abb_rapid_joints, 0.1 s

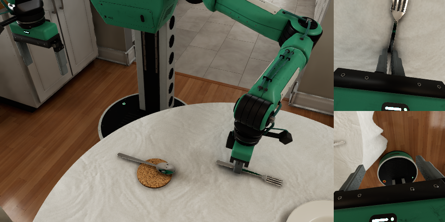R joints 101 15 -87 85 100 -96 71, 596 12 245, 0 0 -100, 0 -100 0, 110. L joints 47 74 -53 91 79 -85 103, 538 564 14, 0 0 -100, 100 0 0, 9. Torso joints 540. Camera 1088 576 673, -69 -29 -66, -39 92 0
T_ROB_R: MoveAbsJ [100.8,14.6,-87.3,85.1,99.9,-96.3,71.2], vmax, fine, tool0;
T_ROB_R: g_MoveTo 110.0;
T_ROB_L: MoveAbsJ [47.0,73.7,-53.0,90.5,78.9,-85.2,103.3], vmax, fine, tool0;
T_ROB_L: g_MoveTo 9.2;
Set_torso [539.7];

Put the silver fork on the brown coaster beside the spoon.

T_ROB_R: MoveAbsJ [100.8,14.7,-87.2,85.1,99.9,-96.3,71.2], vmax, fine, tool0;
T_ROB_L: MoveAbsJ [49.0,73.7,-51.9,91.9,79.2,-88.5,104.4], vmax, fine, tool0;
T_ROB_L: g_MoveTo 0.0;
